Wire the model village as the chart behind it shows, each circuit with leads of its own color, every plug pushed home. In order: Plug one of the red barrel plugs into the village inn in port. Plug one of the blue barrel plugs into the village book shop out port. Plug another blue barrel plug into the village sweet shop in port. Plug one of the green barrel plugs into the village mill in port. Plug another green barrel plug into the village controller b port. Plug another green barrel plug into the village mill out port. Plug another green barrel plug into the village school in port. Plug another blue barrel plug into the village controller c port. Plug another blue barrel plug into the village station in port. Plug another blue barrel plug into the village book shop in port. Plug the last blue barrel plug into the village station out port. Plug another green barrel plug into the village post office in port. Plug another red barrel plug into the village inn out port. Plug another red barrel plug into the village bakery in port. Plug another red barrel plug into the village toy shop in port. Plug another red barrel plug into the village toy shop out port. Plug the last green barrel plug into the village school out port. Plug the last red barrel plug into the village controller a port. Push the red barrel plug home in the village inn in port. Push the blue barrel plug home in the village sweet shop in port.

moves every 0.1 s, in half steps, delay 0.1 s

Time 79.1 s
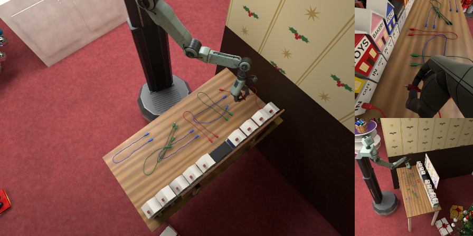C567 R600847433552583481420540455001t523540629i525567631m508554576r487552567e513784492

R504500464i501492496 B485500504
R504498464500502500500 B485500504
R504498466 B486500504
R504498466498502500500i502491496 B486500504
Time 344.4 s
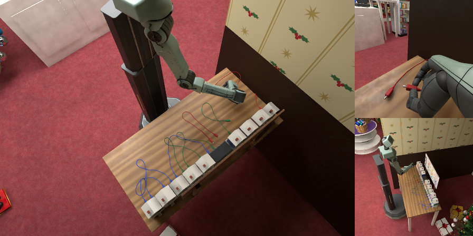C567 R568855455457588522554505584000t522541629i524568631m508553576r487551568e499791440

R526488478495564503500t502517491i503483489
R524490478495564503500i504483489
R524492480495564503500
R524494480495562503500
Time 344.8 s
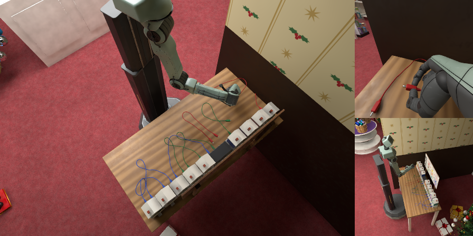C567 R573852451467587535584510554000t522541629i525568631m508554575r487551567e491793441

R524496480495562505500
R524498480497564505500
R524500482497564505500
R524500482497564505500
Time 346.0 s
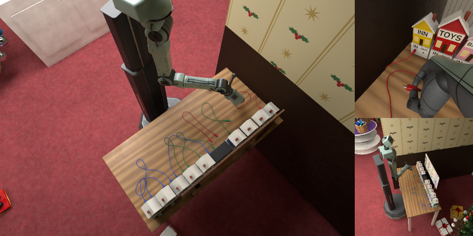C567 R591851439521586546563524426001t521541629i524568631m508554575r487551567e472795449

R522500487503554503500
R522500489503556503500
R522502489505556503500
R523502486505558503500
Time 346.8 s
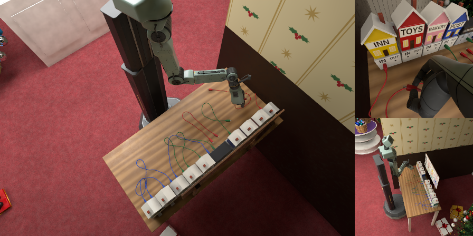C567 R603852432549585520482532407001t521541629i524568631m508554575r487551567e490793449

R528510487506562501500
R528510487506564501500
R528510487506564499500
R528510487505562497500
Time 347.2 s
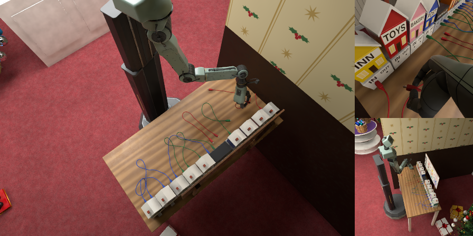C567 R609854428555583498441537428001t521541629i524568631m508554575r487551567e508788451

R527512485503556497500t503518490i504482489
R529518483504544499500
R528522479504532499500
R523522474502516500500
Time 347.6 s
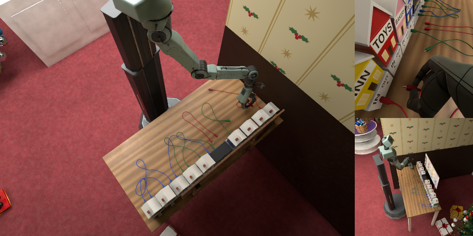C567 R615858424553583482422540451001t521541629i524568631m508554575r487551567e521782451

R517522475502506500500
R512516483
R508510490
Rt503518491
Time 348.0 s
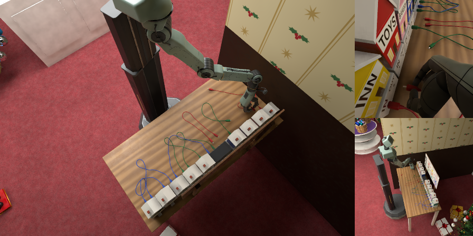C567 R619862420553583480420541456001t521541629i524568631m508554575r487551567e530776449

Rt502514493i503486492
Rt502509496i502490495m500500499r500501499
Rr500501500
R501500498i501491495
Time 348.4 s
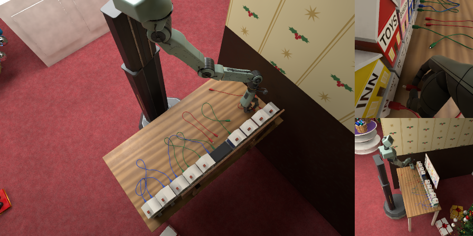C567 R619862420553583480420541456001t522541629i525568631m508554575r487552566e531776449

R504500493500498502500m500500501
R509498488503498503500
R511498487505498505500
R511498487
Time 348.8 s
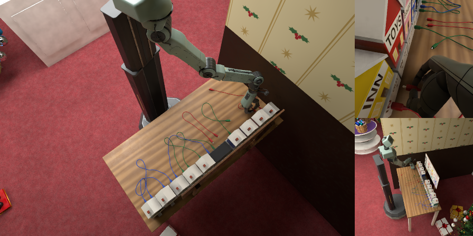C567 R620862417551584483420540456001t522541629i525568631m508554576r487552567e534773447

R507498488
R508498490
R506500490
R506500490
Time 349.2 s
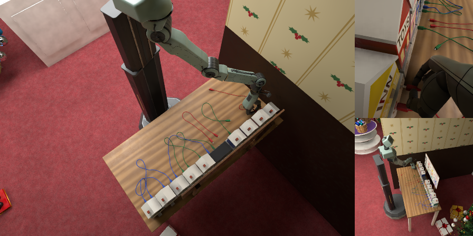C567 R622862415551585483420539456001t522541629i525568631m508554576r487552567e537771446

R506498492
R506498492t501510495i501490494r500499501
Rt502512494i502488493
Rt502514493i502486492
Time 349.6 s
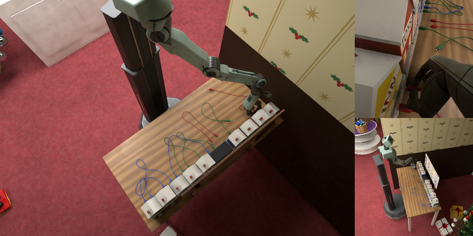C567 R622862414551585483419539456001t521541629i525568631m508554576r487552567e538770446

R505498495t503516493i503484491
Rt503517492i502483490
Rt504518491i504482489
hold
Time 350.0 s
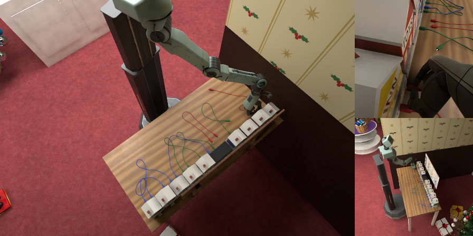C567 R623862414551585483419539456000t520542629i524568632m508554576r487552568e538770446

R507500494
R510500491
R511498487
R513498485
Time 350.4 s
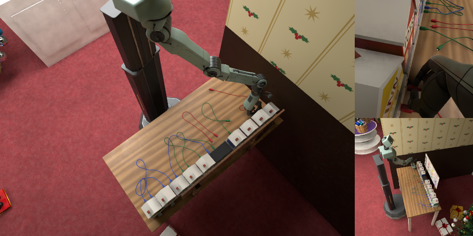C567 R623862414550585483419539456000t520542628i524568632m508554576r487552568e540769445

R515498484
R514498482
hold
hold
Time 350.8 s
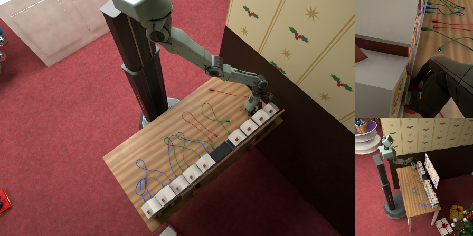C567 R624862412550585483419539456000t518542628i524568632m508554576r487552568e542767444

R503498495
R500498502t506511495i503489493m500499504r500499503
R499498502t504501499i500501497m500499507r500499506
Rt504494501i499508498m500499512r500496509
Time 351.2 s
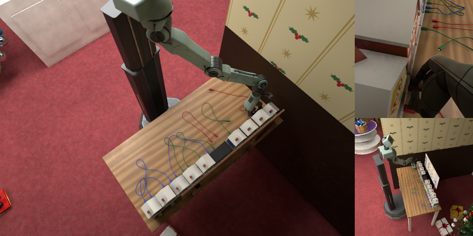C567 R624862413551584483419539456000t519542628i526568631m508553579r487551570e540768445

R496492501t503493502i498510499m500499509r500497508
R493484504t502493501i498509500m500500507r500499506
R485474508t500497500i499503501
R478466509502496501500
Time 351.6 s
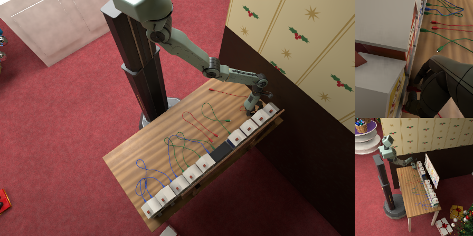C567 R623860413551585483419539456011t522535629i523578630m508552589r487548579e538770445

R470466513503486505500i500498500
R463472517506476509500t500501500i500499500
R458484522510464514500
R455494525511452520500
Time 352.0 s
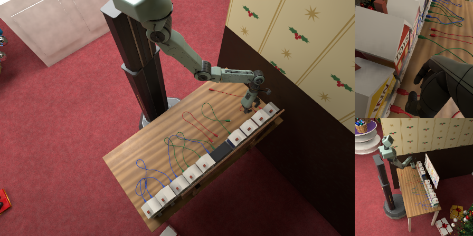C567 R614853418546588496426536444011t522536629i523577631m508553590r487549579e523781446

R453500528511446522500
R452502532510446524500
R452502532508446525500
R452502534506444525500
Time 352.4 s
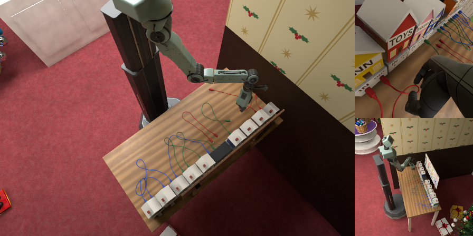C567 R603853425526595519449530420010t522536629i523577631m508553590r487549579e514786447

R455502535503444528500
R455502535500444527500
R455504535498444527500
R455504537496446526500
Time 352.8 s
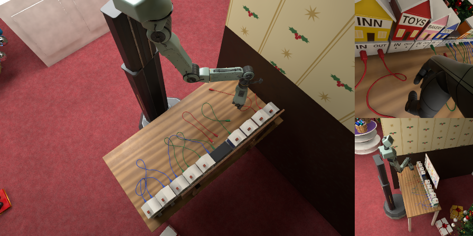C567 R593853433500597525478524406010t522536629i523577631m508553590r487549579e510788448

R454502540491446525500
R454502540489444525500
R452504540488444526500
R452504542487446522500
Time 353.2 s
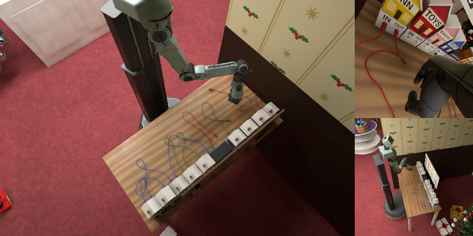C567 R581854441473596512516516403010t522536629i523577631m508553590r487549579e503790452

R450504543484446520500
R450504543482446519500
R449504545481446517500
R447504545479446515500
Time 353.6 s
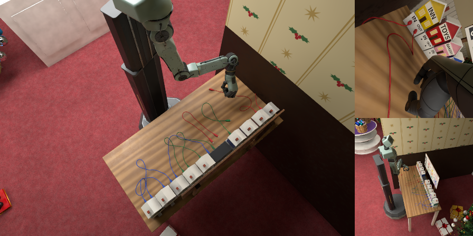C567 R568854450459589480557508418010t522536629i523577631m508553590r487549579e490793456

R445506544478446513500
R444506542478446511500
R450506539479450507500
R454506533481456505500
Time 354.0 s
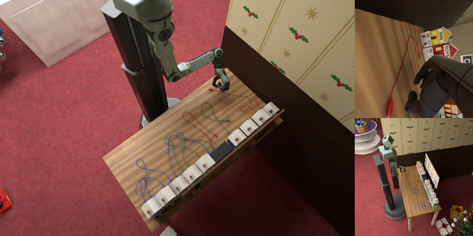C567 R558855458465581452583502444010t522536629i523577631m508553590r487549579e480795454

R467504524486468503500
R479504515493482504500
R489502507497492503500
hold
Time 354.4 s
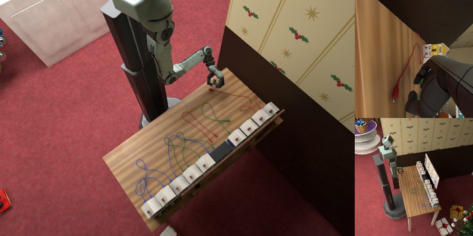C567 R552855462476574438593500463010t522536629i523577631m508553590r487549579e473795450

hold
R504500499504500507500
R506498501506500517500
R510494500509498531500
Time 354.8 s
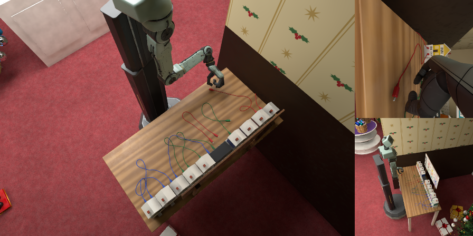C567 R552855462473574439593504464010t522536629i523577631m508553590r487549579e473795450

R512490499512496542500
R514488499518492551500
R516486496523490554500
R516484496528488551500
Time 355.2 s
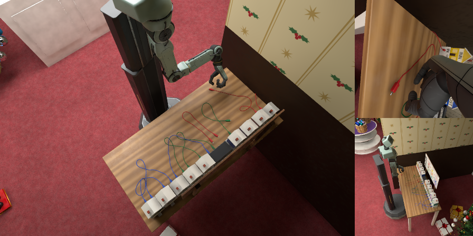C567 R554853462451568445587539471010t522536629i523577631m508553590r487549579e480795455

R516484496534486548500
R514488497539484542500
R514492497542482539500
R511494495545480535500
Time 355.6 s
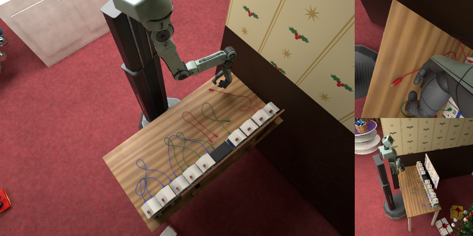C567 R556850462434560456569572496010t522536629i523577631m508553590r487549579e492793457

R511496495550480527500
R511502495552480521500
R511506495555480514500
R509508496557480507500
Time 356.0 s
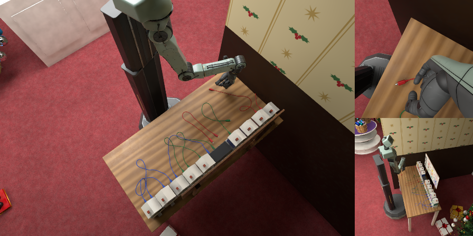C567 R559850461428562469549577541010t522536629i523577631m508553590r487549579e502790452

R509510494556480501500
R507514494556480495500
R507514494557482489500
R506514492555484481500
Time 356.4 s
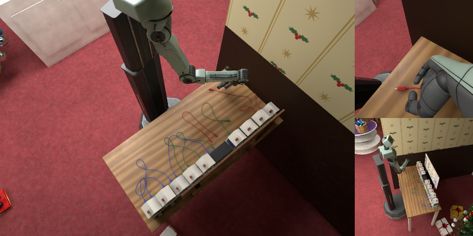C567 R561853461434574488541549577010t522536629i523577631m508553590r487549579e504790447

R504514493552486477500
R503512493547488474500
R503510493541492474500
R501508496530494479500
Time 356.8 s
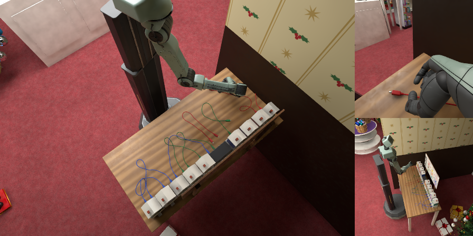C567 R562856461448585509539514591010t522536629i523577631m508553590r487549579e502790443

R501504498517496486500
R500502498507500494500
R500500500502500500500
R500500500
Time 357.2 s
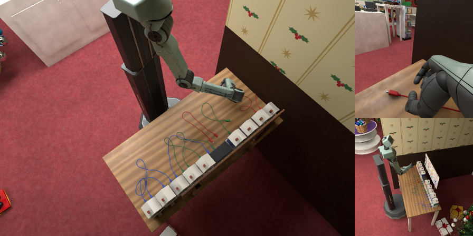C567 R563857460455587519537499593010t522536629i523577631m508553590r487549579e500791441

hold
hold
R492506502500500502500
R481512505501500504500
R467522508501498506500
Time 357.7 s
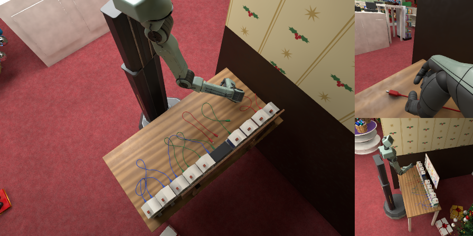C567 R562857461454587519537499593010t522536629i523577631m508553590r487549579e500791441

R459528510502498508500
R457532510502498510500
R461530509502498508500
R473528506501498504500
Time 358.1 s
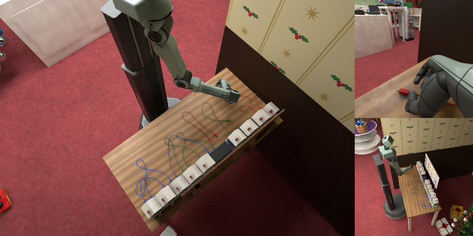C567 R554863463449584519536500593010t522536629i523577631m508553590r487549579e497792442

R484526504500498502500
R492520502
R498512500
hold
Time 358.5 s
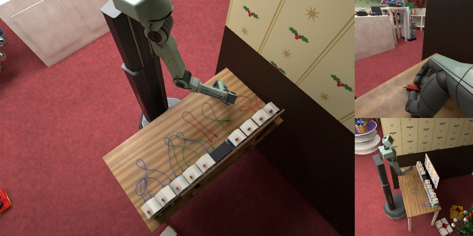C567 R549868464447583519535500594010t522536629i523577631m508553590r487549579e496792442

R500500500
hold
hold
Ri500498500
